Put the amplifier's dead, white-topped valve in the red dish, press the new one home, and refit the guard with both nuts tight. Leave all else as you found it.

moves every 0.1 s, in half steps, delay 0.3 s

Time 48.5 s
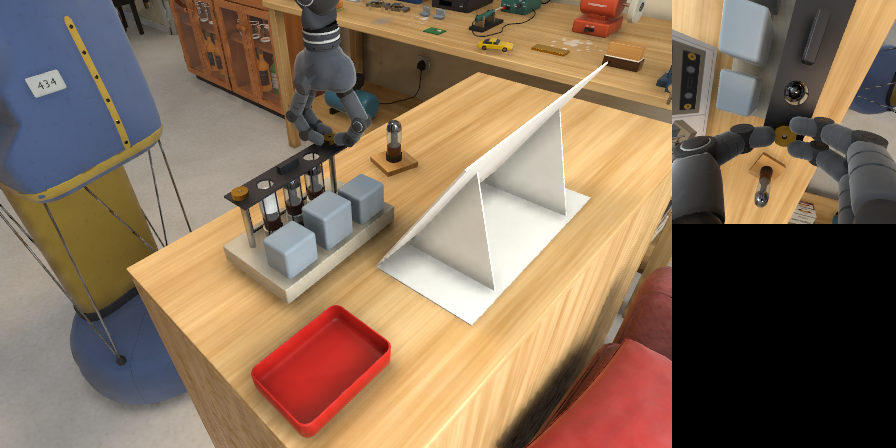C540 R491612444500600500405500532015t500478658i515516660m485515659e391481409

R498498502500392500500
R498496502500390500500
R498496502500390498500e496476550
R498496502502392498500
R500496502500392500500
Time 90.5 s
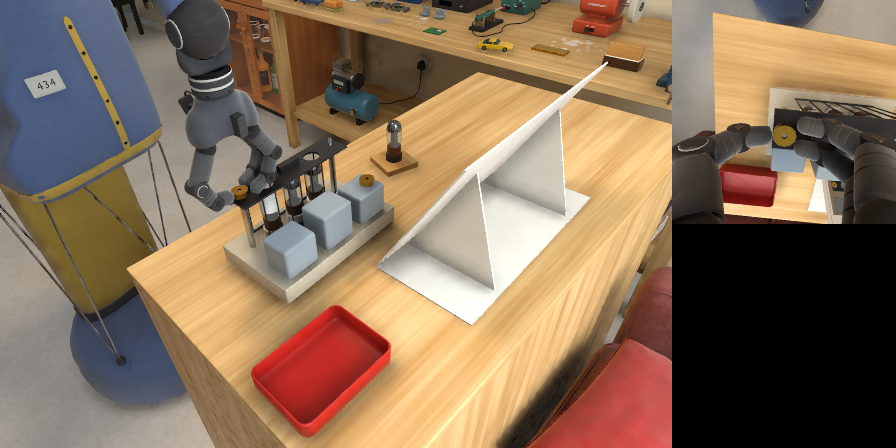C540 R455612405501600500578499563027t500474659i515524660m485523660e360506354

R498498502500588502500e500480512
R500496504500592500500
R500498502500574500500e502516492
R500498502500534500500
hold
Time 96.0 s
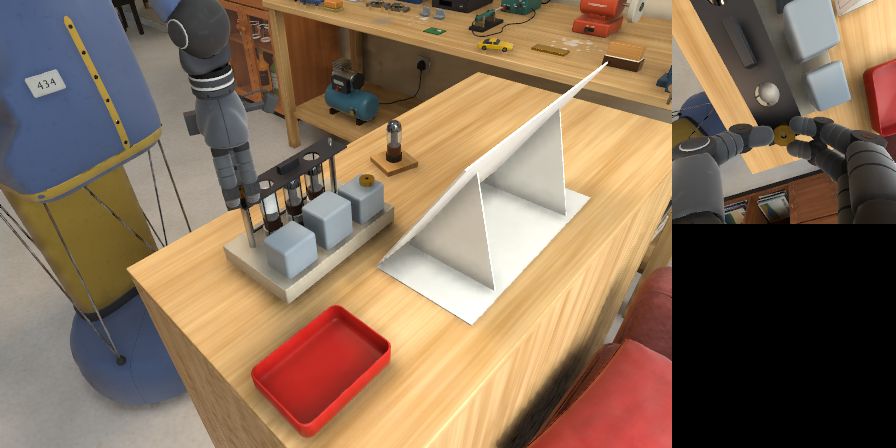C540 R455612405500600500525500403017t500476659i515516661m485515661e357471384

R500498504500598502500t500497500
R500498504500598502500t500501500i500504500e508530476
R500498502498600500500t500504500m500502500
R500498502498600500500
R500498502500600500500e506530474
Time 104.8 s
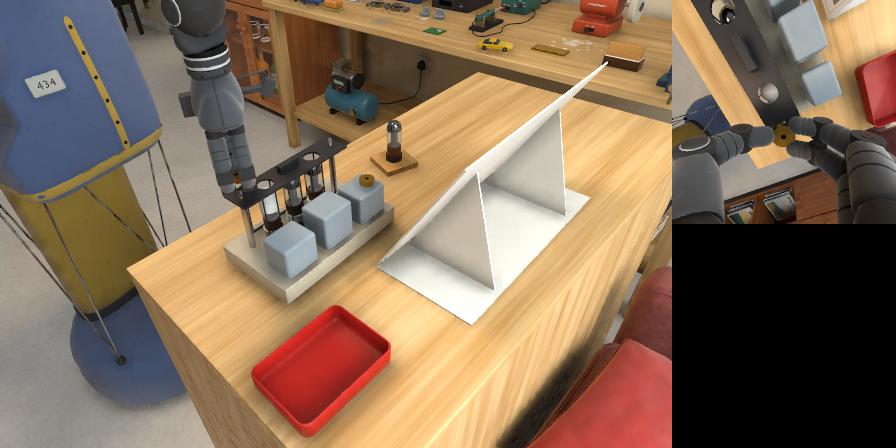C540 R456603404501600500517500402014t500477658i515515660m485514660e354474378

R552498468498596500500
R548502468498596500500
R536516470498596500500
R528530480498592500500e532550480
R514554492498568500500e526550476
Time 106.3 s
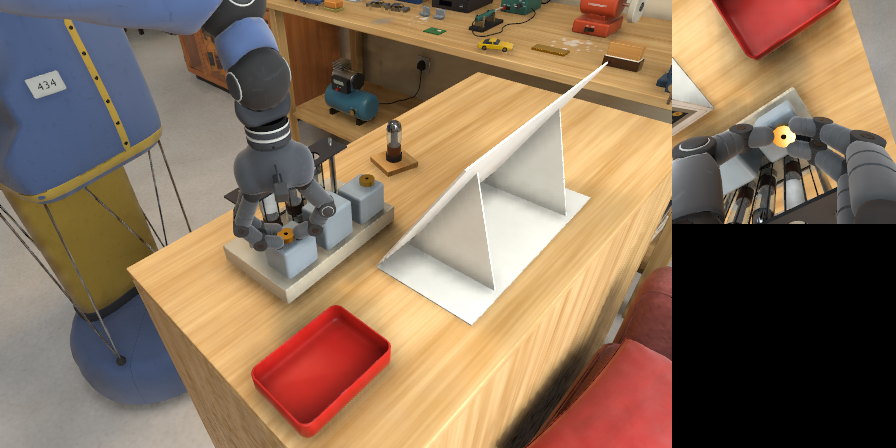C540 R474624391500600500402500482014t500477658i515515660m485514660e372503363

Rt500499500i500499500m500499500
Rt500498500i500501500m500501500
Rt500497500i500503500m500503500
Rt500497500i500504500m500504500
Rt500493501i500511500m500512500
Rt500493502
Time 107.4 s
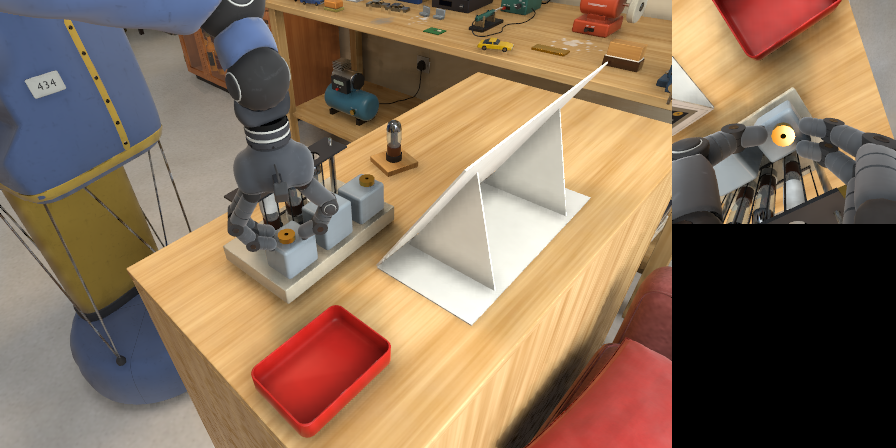C540 R474624391500600500402500482036t500468659i515527660m485527660e372503363

Rt500498500
Rt500505500
R500490502t500505499i500498499m500498499
R500476502t500508498i500496498m500496498
R500452504t500508497i500494498m500494498
R498428504t500500501i500502501m500501501
R498414508500508500500
R500410514500524500500e490462520
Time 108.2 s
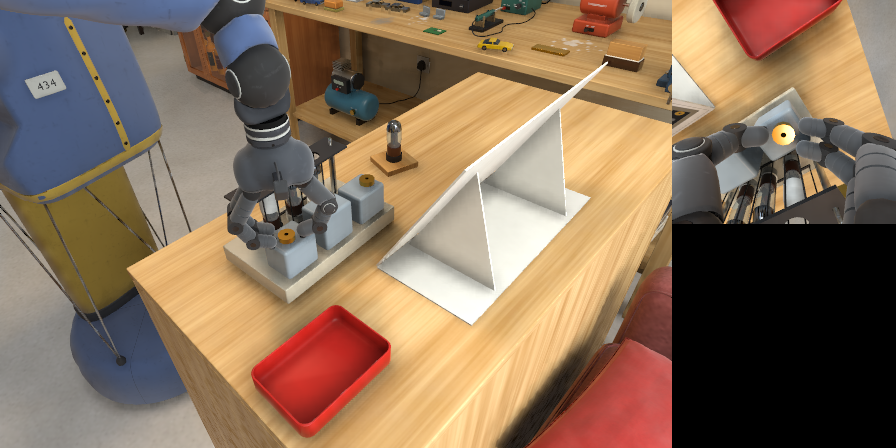C540 R474621391500600500402500482029t500473657i515524659m485524659e371501364

R500428542500544500500e502474522
R498462584498560500500
R496488612498568502500
R498496622500570502500
R498506606500566500500e536508522
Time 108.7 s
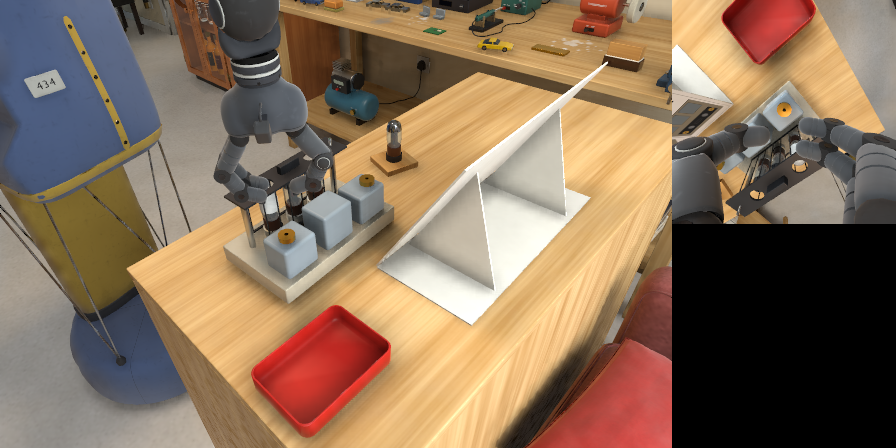C540 R474601397501600500400501505032t500472659i515527660m485526660e369493369

R496524578502560500500e524492528
R496534550502546500500e516486528
R498536522502526500500e512498514
R500534506502510500500e510512498
R500530500
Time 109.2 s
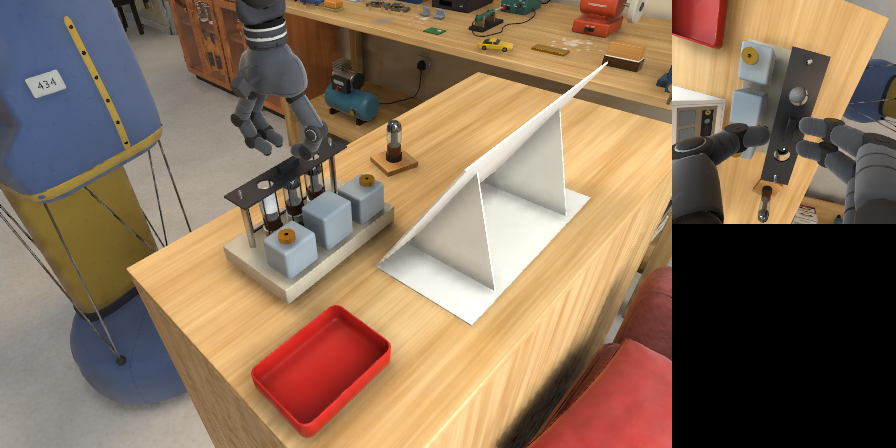C540 R473604423500600500421500562032t500472659i515527660m485526660e376492376

R498522500
hold
hold
hold
R500498504
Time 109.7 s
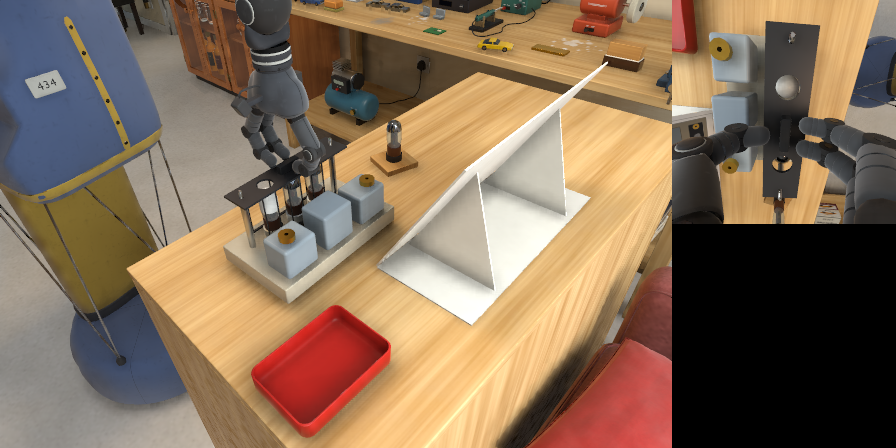C540 R473612424500600501426500567032t500472659i515527660m485526660e378494376

hold
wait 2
Rt500505500i500495500m500495500
hold
Rt500505500i500495500m500495500
Rt500503500i500495500m500495500
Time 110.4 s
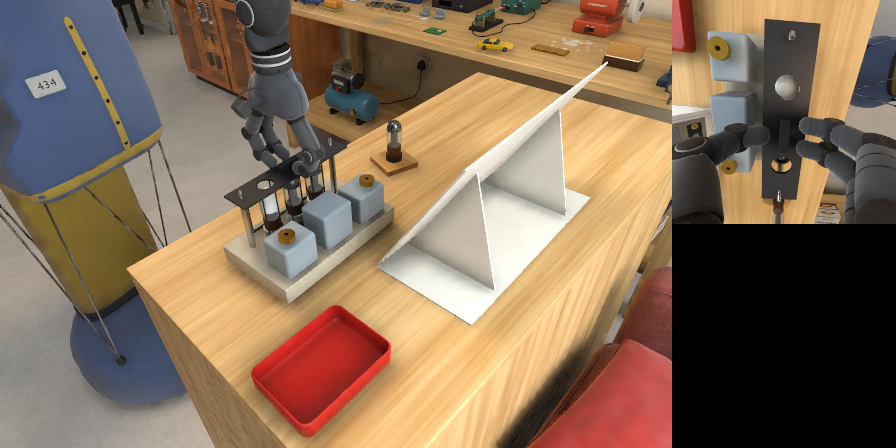C540 R473612424500600501426500567030t500473659i515526660m485525660e378494376

Rt500502500i500495500m500495500
Rt500503500i500495500m500495500
Rt500503500i500495500m500495500
Rt500504500i500495500m500495500
Rt500504500i500495500m500499500
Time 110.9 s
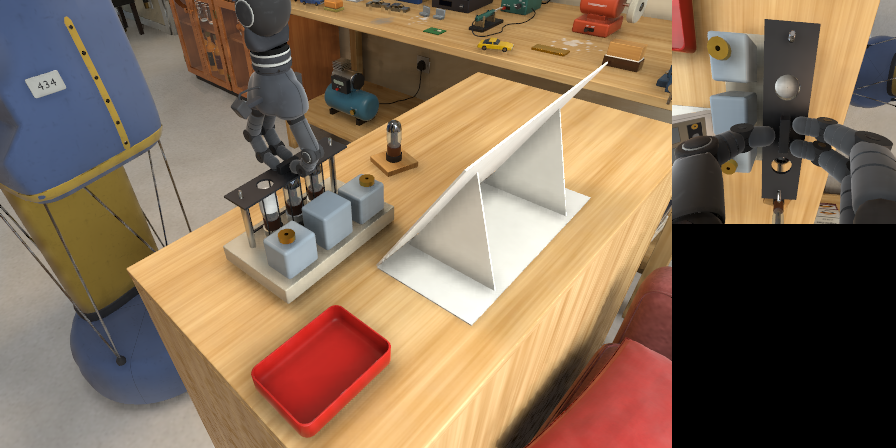C540 R473612424500600501426500567016t500479659i515518660m485517660e378494376

Rt500504500i500498500m500501500
Rt500500499m500499499
Rt500504497i500495497m500494497
Rt500510493i500490494m500489495
Rt500514492i500487493m500488494
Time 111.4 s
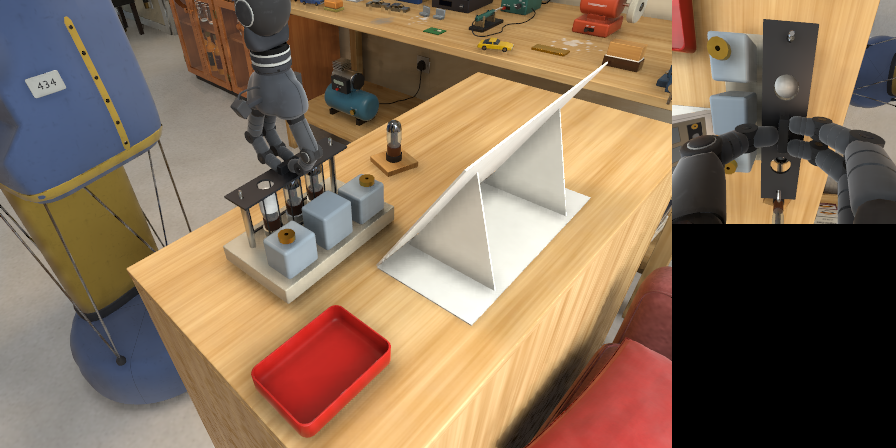C540 R473612424500600501426500567010t500483659i515514661m485515660e378494376

Rt500513492
Rt500513493i500487494m500488495
hold
hold
Rt500513492m500488494
R500492502
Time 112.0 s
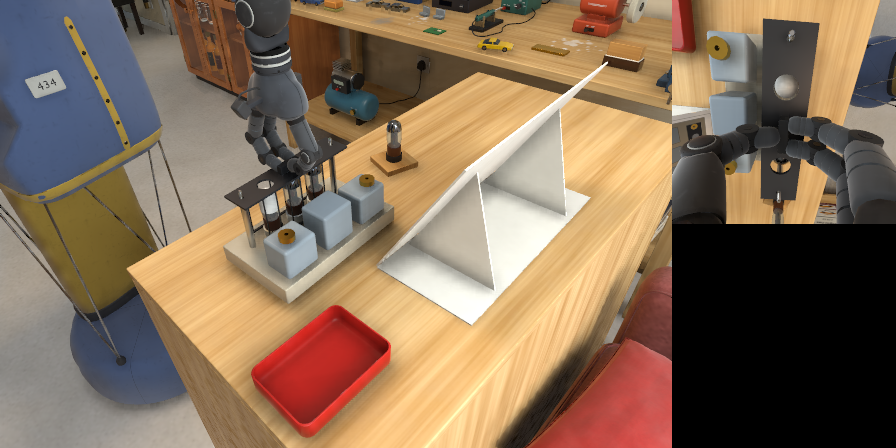C540 R473612424500600501426500567006t500484658i515513660m485512660e378495376

R500482502
R500472502
R500468502
R500462502
R500448502
R500434502
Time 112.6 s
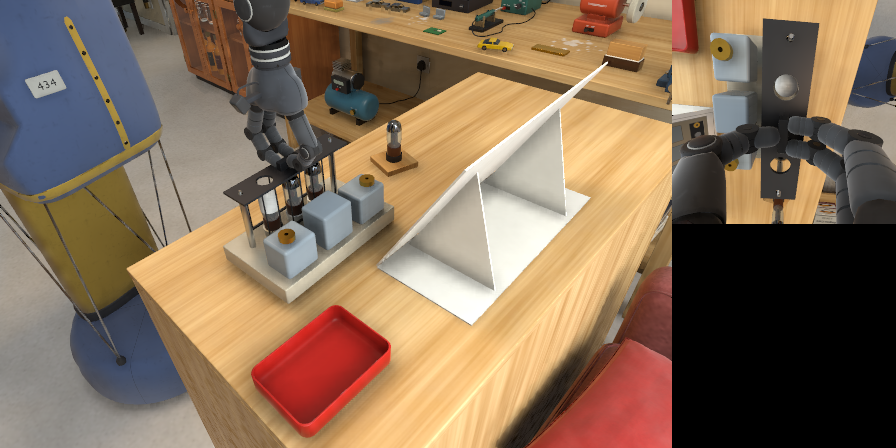C540 R473609424500600501426500567006t500484658i515513660m485512660e377493376

R500424504e484464522
R500420504e484460526
R500422504e482458530
R500434504e480452538
R498450502e484458536
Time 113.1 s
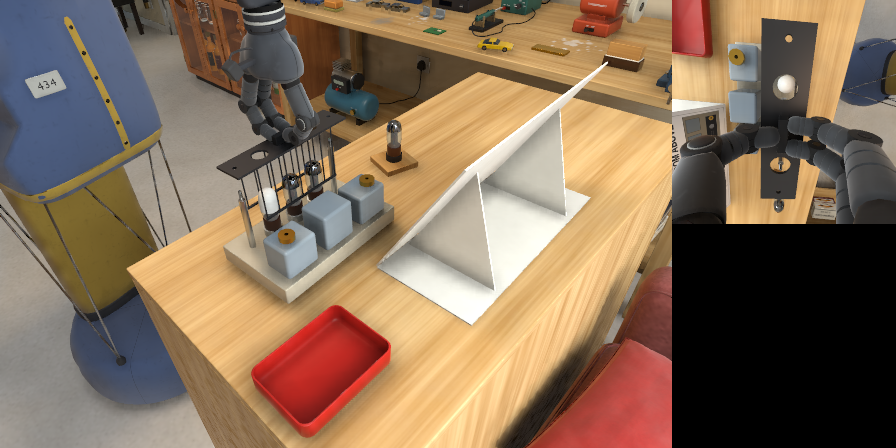C540 R473593424500600501426500567006t500484658i515512660m485512660e372484381

R500470502e492478522
R500486502
hold
hold
hold
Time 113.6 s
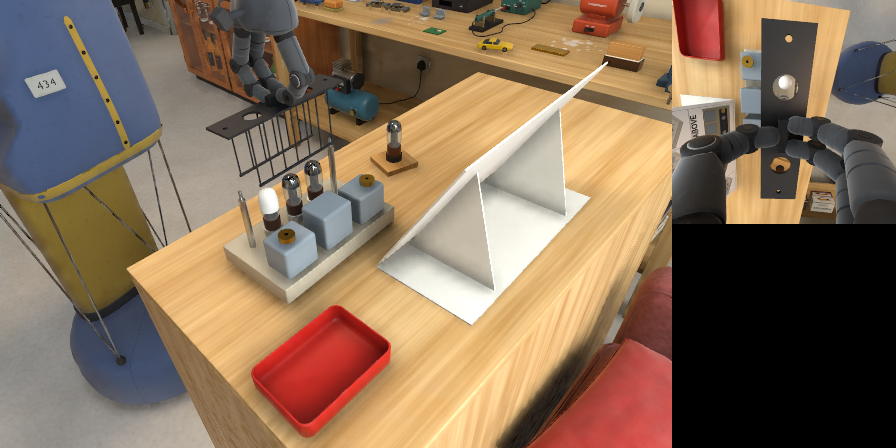C540 R473580424500600501426500567006t500484658i515512660m485512660e368475388

R482498506
R460498508
R432496510500502500500
R408498512502502502500
R396508514e438502450
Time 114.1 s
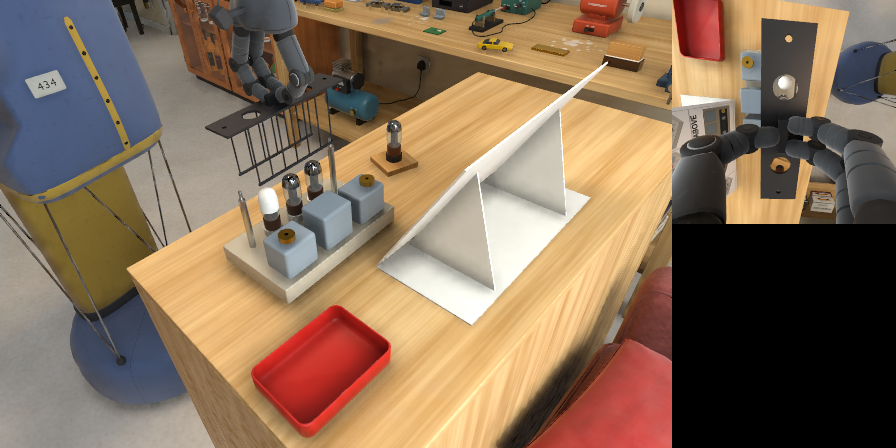C540 R471580425500600501426500567006t500484658i515512660m485512660e365475386

R396524516e442508448
R416552516502500502500e464524450
R442580510e494540454
R468596506502500504500e518550460
R490594504e532550470
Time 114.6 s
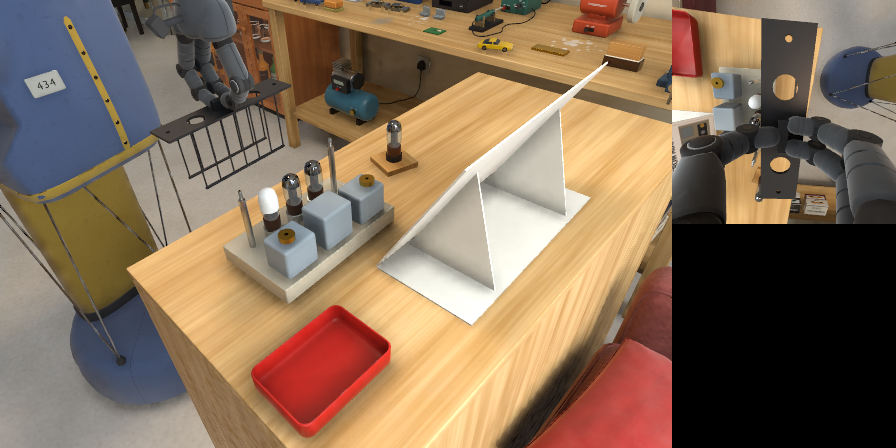C540 R446584428501600501427500568006t500484658i515512660m485512660e350476372

R496594504e536550474
R496590504e536550476
R498570502e528542482
R500552502
R498534504
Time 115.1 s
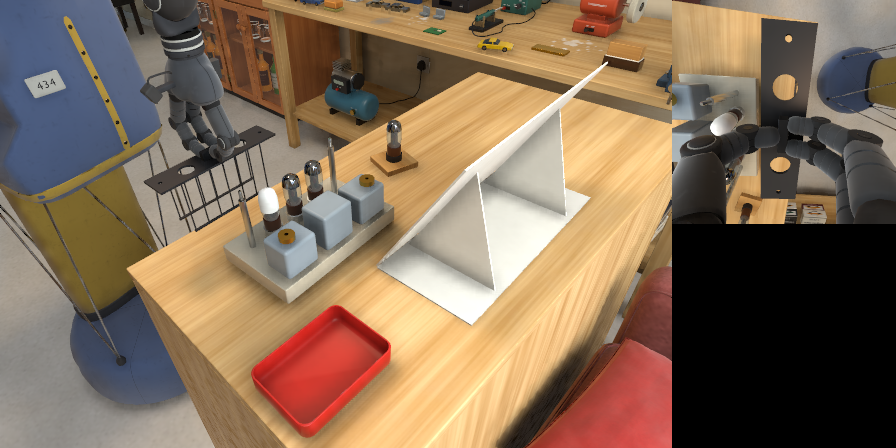C540 R440611429498600502427497568006t500484658i515512660m485512660e358489365

R498522504
hold
R500500502
hold
hold
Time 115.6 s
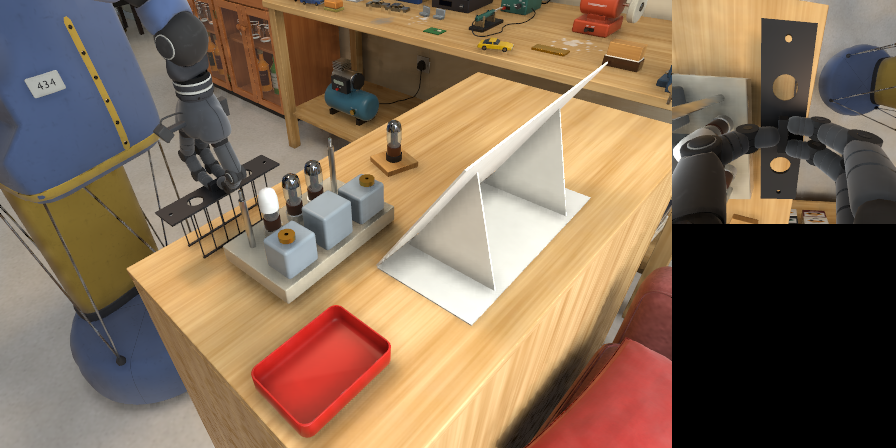C540 R439623429499600502427497568006t500484658i515512660m485512660e361494363

R500500502t500510495i500490494m500491495
Rt500503498i500496498m500497498
Rt500499500i500501500m500501500
Rt500498500i500502500m500502500
Rt500497500i500503500m500503500
Rt500496500i500504500m500504500
Rt500489501i500512500m500512500
Rt500493500i500510500m500510500
Rt500496500
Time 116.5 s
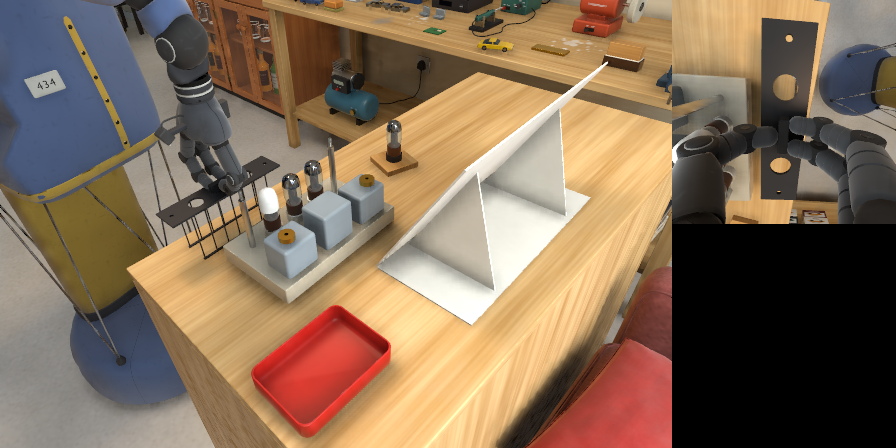C540 R440623429499600502427497568013t500480658i515516660m485516660e361494363

Ri500502500m500502500
hold
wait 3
R498482504t500493501i500507500m500507500
R498464502
R500440502500504496500t500494500e470472504
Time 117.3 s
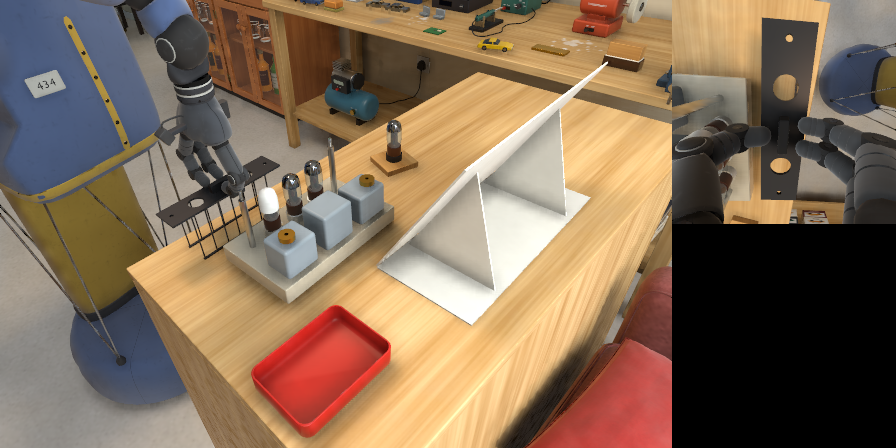C540 R440623429499600502427497568030t500473658i515526660m485526660e361494363

R504426500502508492500e454470498
R524422490508522480500
R548436474514534466500
R572466458518538462500
R588494454520538464500e460564436
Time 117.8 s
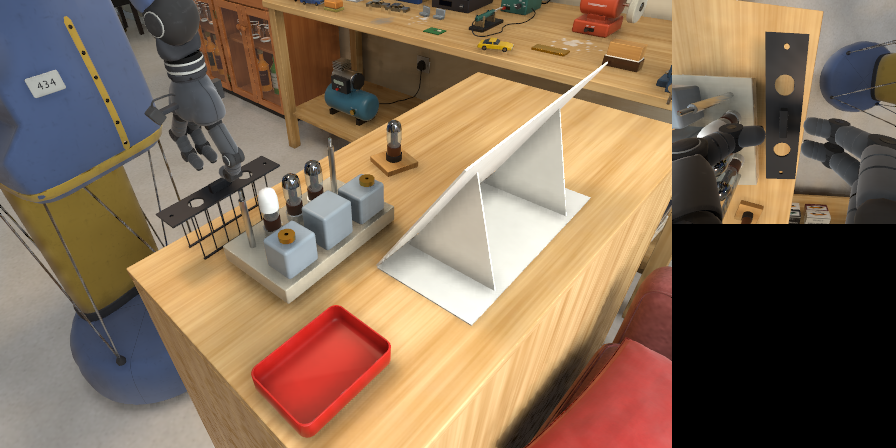C540 R441609428504600504430500572044t500466658i515532660m485532660e351489361

R586524458524538462500e464582432
R566548468524536462500
R534568482520526472500
R510574496512514484500
R502564504504506492500e502552474
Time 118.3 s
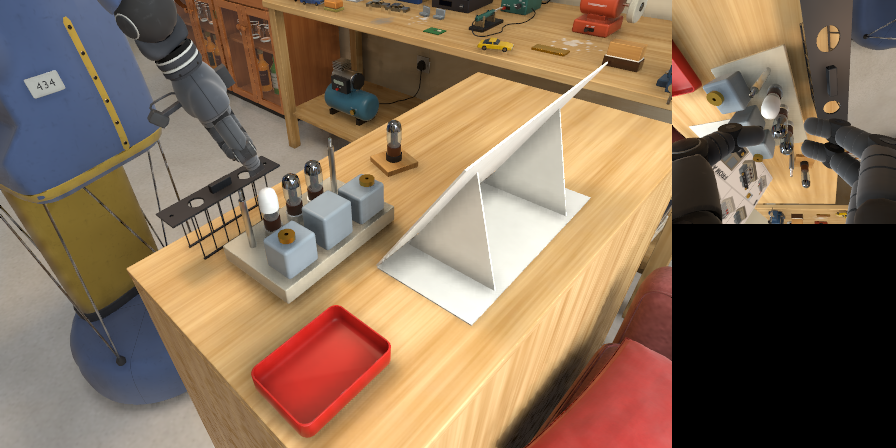C540 R462607417539591513460503592044t500466658i515532660m485532660e339506344

R500548504e504532486
R498536504500500498500e504526490
R496528502
R498514502
hold
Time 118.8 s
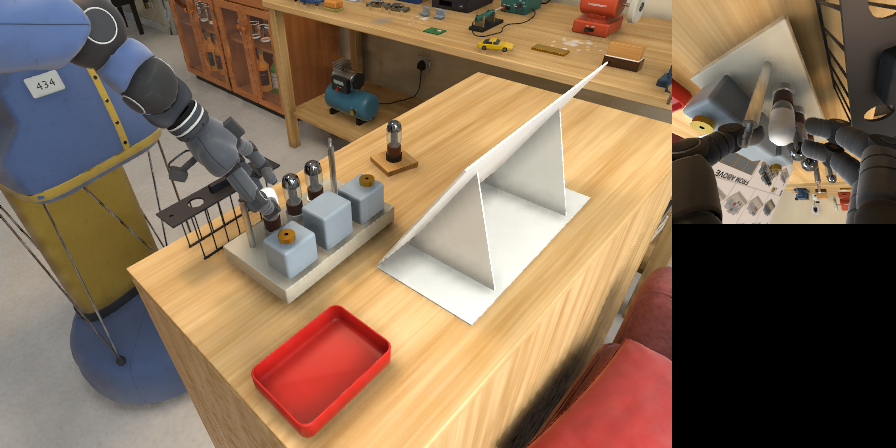C540 R465623415549586515470500595044t500466658i515532660m485532660e340518339

hold
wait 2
Rt500503500i500495500m500495500
hold
Rt500506500i500495500m500495500
Rt500505500i500495500m500495500
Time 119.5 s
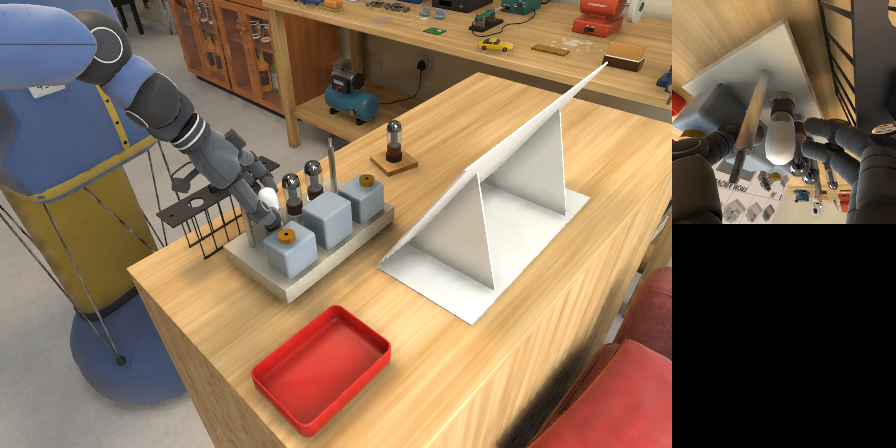C540 R464626415550585516470500595043t500466658i515532660m485532660e340520338

Rt500499500i500495500m500495500
Ri500495500m500495500
Ri500495500m500495500
Ri500495500m500495500
Ri500495500m500495500
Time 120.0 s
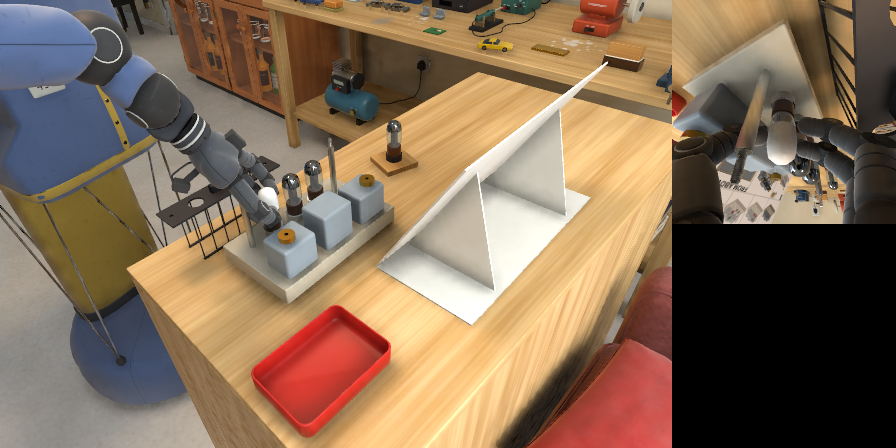C540 R464626415550585516470500595032t500469659i515524660m485524660e340520338

Ri500495500m500495500
Ri500500499m500495500
R500498502t500507499i500497499m500498499
Rt500515495i500492496m500493496
Rt500517493i500489494m500491494
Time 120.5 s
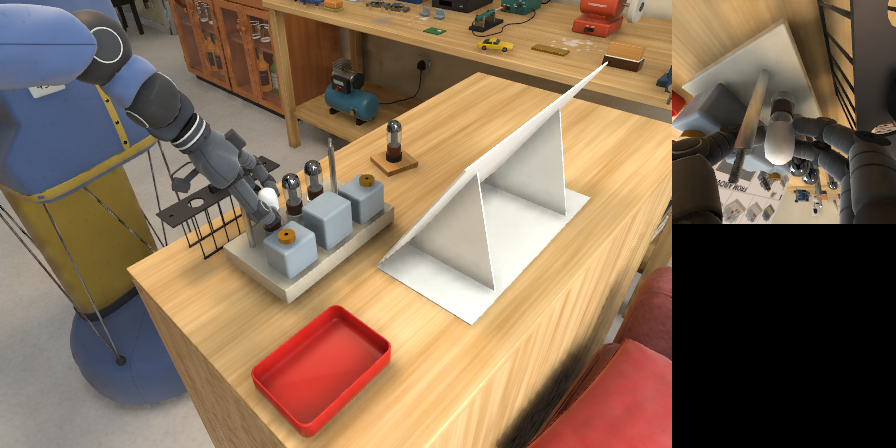C540 R464626415550585516470500595027t500468659i515518661m485517660e340520338

Ri500488494m500490494
Rt500516493i500485493m500488494
Rt500515494
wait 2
R500494502
R500490502
R500486502t500516493
R500480504t500518491i500483491m500486492
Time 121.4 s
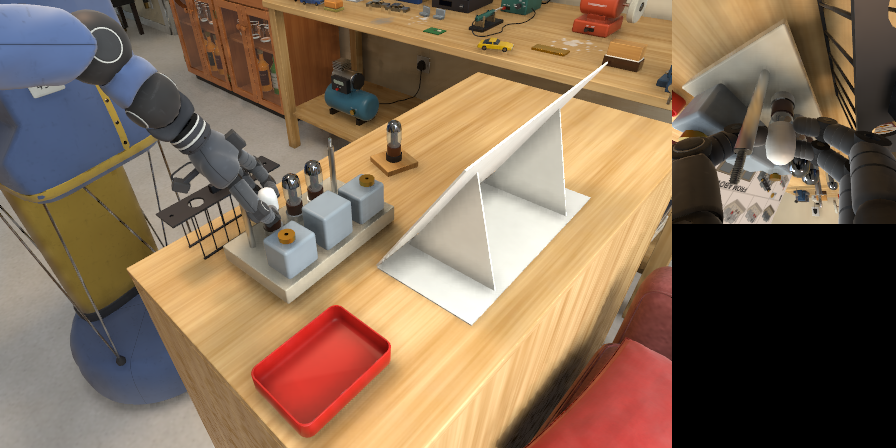C540 R464626415549586516470500595024t500472659i515519661m485517660e340519338

R500474504t500520490i500481490m500484491
R500466504i500480489
R500454502
R500446502t500518492i500481490m500485492e484474506
R500450502t500514494i500484492m500487494e484474508
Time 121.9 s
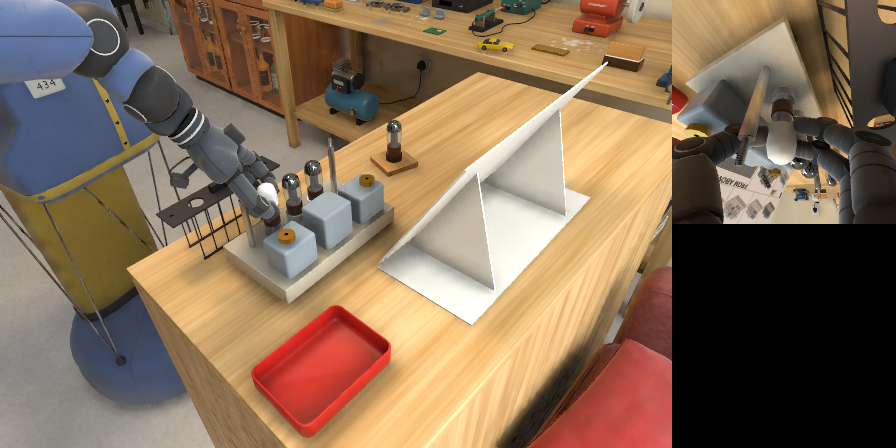C540 R465621415550585516470500595023t500473658i515520661m485517660e339518338

R498462504m500488494
R500478502
hold
hold
hold
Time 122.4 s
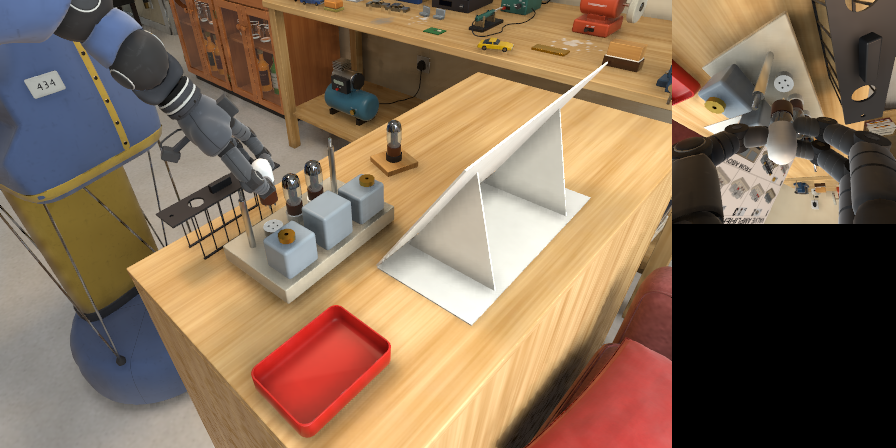C540 R465610415550585516470500595023t500473658i515519661m485517661e336512340

R498480504
R498460504
R500432502
R502416498496498500500e478460514
R506426482482484500500t500515494i500484491m500487493e486450522
